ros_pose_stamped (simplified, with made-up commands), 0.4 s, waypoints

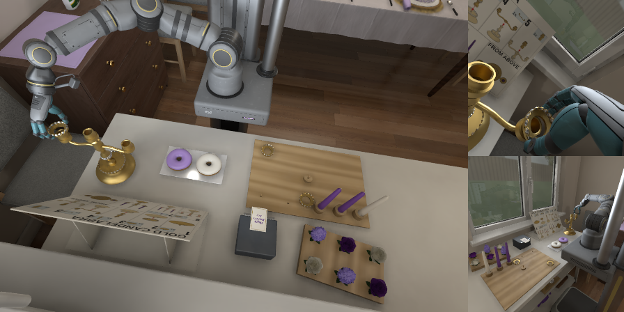R 412 -462 994, 0 0 -100, 98 -21 0, 49, tips 13 7 105, 18 68 105, 3 68 105. Base. Camera 775 108 1597, -52 -3 -86, -15 99 5
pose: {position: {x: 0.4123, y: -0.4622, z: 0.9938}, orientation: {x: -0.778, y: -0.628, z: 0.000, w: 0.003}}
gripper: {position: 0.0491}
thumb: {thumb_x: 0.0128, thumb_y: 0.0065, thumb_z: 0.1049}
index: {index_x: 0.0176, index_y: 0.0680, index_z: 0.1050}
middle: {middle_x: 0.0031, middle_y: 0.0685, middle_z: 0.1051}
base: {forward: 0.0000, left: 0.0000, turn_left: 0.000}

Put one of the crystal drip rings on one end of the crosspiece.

pose: {position: {x: 0.4124, y: -0.4606, z: 0.9937}, orientation: {x: -0.780, y: -0.626, z: 0.000, w: 0.003}}
gripper: {position: 0.0339}
thumb: {thumb_x: 0.0128, thumb_y: 0.0179, thumb_z: 0.1046}
index: {index_x: 0.0171, index_y: 0.0608, index_z: 0.1044}
middle: {middle_x: 0.0034, middle_y: 0.0645, middle_z: 0.1044}
base: {forward: -0.0001, left: 0.0001, turn_left: 0.000}
